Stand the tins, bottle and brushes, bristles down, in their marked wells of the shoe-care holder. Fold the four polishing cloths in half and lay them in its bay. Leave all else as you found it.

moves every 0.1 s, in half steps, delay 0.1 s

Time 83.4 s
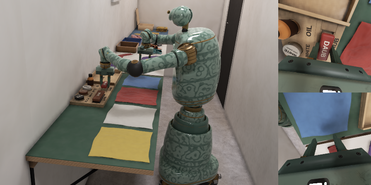C521 R523643756500600500401500512054e544606822 L458659673500600500599500489035e506610618

L502510501
L503510500
L501510498
L501510498
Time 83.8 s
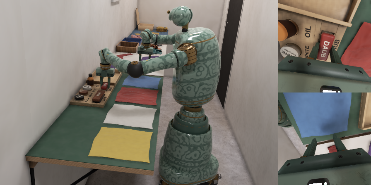C521 R523643756500600500401500512054e544606822 L458661673500600500599500489035e506612618

L500508500
L500498500
hold
hold
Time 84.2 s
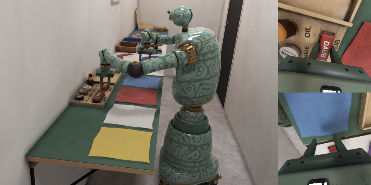C521 R523643756500600500401500512054e544606822 L458661673500600500599500489035e506612618

L503498500
hold
hold
L500500500500500500520
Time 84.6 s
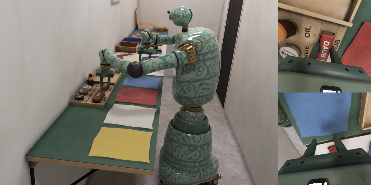C521 R523643756500600500401500512054e544606822 L458661673500600500599500489035e506612618

hold
L502498501
hold
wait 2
R501504498 L501486498
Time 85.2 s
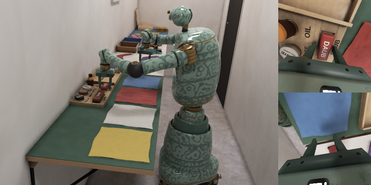C521 R523643756500600500401500512054e544606822 L458661673500600500599500489055e506612618

R501508498 L503472500
R502512497500502500500 L506456499
R502516494 L507446500
R502522494500504500500 L517440507
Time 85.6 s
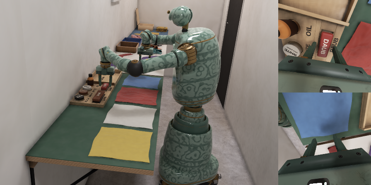C521 R523645755500600500401500513054e544608821 L459654673499600500599501489055e506607617

R502524494 L533440518
R502524494500504500500 L558458536501502498500
R502524494 L578482552501504498500
R502524494500504500500 L588498559
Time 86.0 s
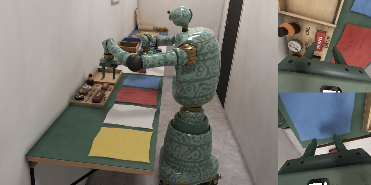C521 R523650754500600500401500515054e544612820 L468644678499600500599501488055e505601616

R502524497 L591502561500502497500
R502520497 L591506561500504497500
R502518497 L589506562
R501518498 L587504561501502498500
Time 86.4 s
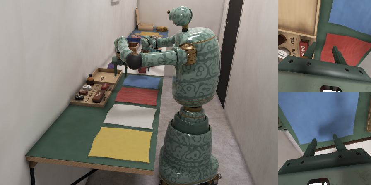C521 R523655753500600500401500516054e545616820 L486645691500600500599500486055e503599622

R501518498 L590506560501504498497e490502546
R501516498 L588516556
R501516498 L581528552
R500518500e509522497 L566540541501502498500
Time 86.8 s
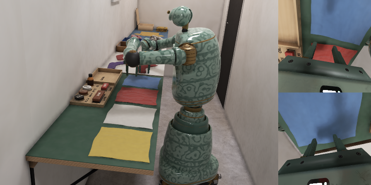C521 R523659753500600500401500516054e546619819 L504648703500600500599500484052e501600632

R500518500 L550550530
R500516500 L535554520
R500512500 L528552512
R500510500 L520540509
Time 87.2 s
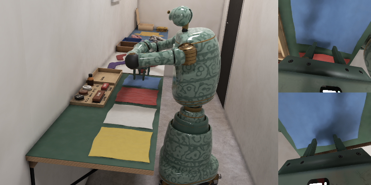C521 R523663753500600500401500516054e548622819 L514659709500600500599500483052e502608638

R501508498 L515528506
L508516503
hold
hold
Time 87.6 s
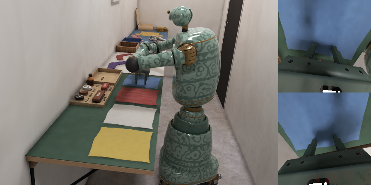C521 R523664753500600500401500516054e548623819 L516664711500600500599500483052e502611639

hold
R504504501 L500504500e503510500
R506508499499502502500 L501508498e504514501
R506510499 L503510500
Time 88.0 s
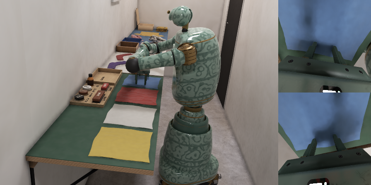C521 R524665753500600500401500517054e549624819 L516665711500600500599500483052e503612639

R507508500 L500510500
L500506500
R503502500
R501500498
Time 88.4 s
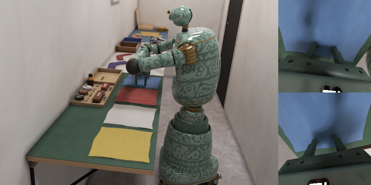C521 R524666753500600500401500517054e550625819 L516667711500600500599500483052e503613639

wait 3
R500500500 L500502500
R500502500
R500504500 L503504500
R500504500 L503506500
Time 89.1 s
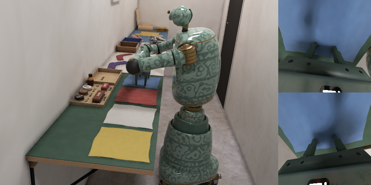C521 R524667752500600500401500517054e550625819 L516667711500600500599500483052e503614639

R501504498
R501504498 L501504498
R500504500
hold
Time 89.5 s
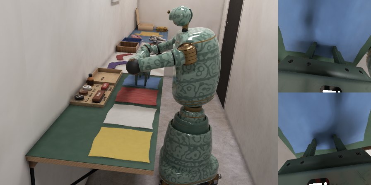C521 R524668752500600500401500517054e550626818 L516667711500600500599501483052e503614639

hold
hold
R502500501
R502502501
R500504500
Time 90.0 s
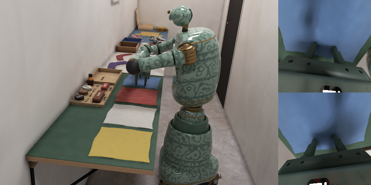C521 R524668753500600500401500517054e550626819 L516667711500600500599501483052e503614639

R500506500
hold
R500504500
R500504500502500501497 L501506498
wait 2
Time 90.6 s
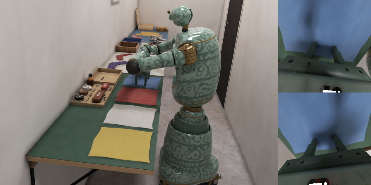C521 R525668752500600500401500517052e550626818 L516667711499600501599501483052e503614639

hold
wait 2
R498504499499500502495 L501504498498500499495
hold
L503506500
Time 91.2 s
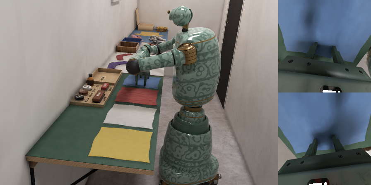C521 R525668752500600500401501517047e550626819 L516667711499600500599501483048e503613639

hold
R497504500500500503494 L503504500500500497493
hold
hold
R497502500
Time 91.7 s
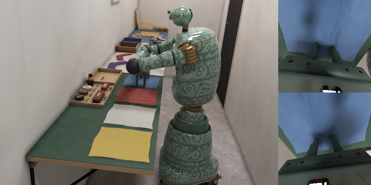C521 R525668752500600500401500517042e550626818 L516667711499600500599501483041e503613639

R497502500500500503495 L503506500501500498495
R497504500
L503504500
hold
R497504500499500502494 L503506500498500499494
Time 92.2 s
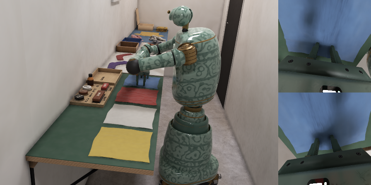C521 R525668752500600500401500517037e550626818 L516667711499600501599501483037e503614639

hold
L503504500
R497502500502500501500
R497504500502500501494 L503504500501500498495
